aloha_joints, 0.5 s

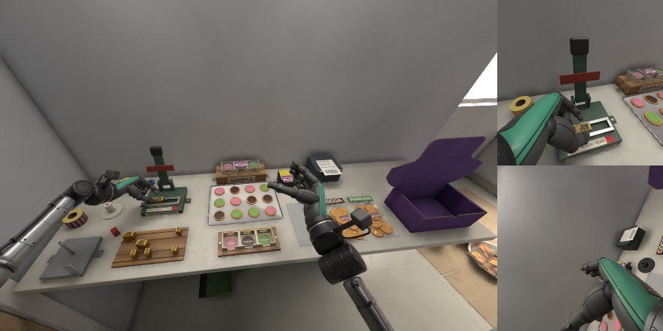R joints -22 14 -9 132 -36 -14 144, 455 -142 274, 71 68 17, 70 -71 -9, 96, tips 15 -12 123, 21 106 124, 4 106 125, -13 107 122, -28 104 102. L joints 35 40 -28 64 83 -45 2, 608 282 72, 3 -60 -80, -100 -5 0, 12, tips 15 -28 124, 15 -66 125, 7 -44 68, -10 -40 62, -22 -39 55. Torso joints 326. Base. Camera 109 -10 594, 77 -9 -63, -11 -99 1
[0.616, 0.704, -0.497, 1.125, 1.453, -0.794, 0.041, 0.12, 0.015, -0.028, 0.124, 0.015, -0.066, 0.125, 0.007, -0.044, 0.068, -0.010, -0.040, 0.062, -0.022, -0.039, 0.055, -0.379, 0.252, -0.163, 2.307, -0.629, -0.249, 2.508, 1.00, 0.015, -0.012, 0.123, 0.021, 0.106, 0.124, 0.004, 0.106, 0.125, -0.013, 0.107, 0.122, -0.028, 0.104, 0.102, 0.326, 0.000, 0.000, 0.000]

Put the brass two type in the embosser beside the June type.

[0.120, 1.068, -0.315, 1.618, 1.630, -0.641, 0.123, 0.12, 0.015, -0.029, 0.124, 0.015, -0.065, 0.125, 0.006, -0.044, 0.074, -0.010, -0.040, 0.065, -0.021, -0.039, 0.059, -0.378, 0.253, -0.162, 2.306, -0.629, -0.250, 2.509, 1.00, 0.015, -0.012, 0.123, 0.021, 0.106, 0.124, 0.004, 0.106, 0.125, -0.013, 0.107, 0.122, -0.028, 0.104, 0.102, 0.326, 0.000, 0.000, 0.000]
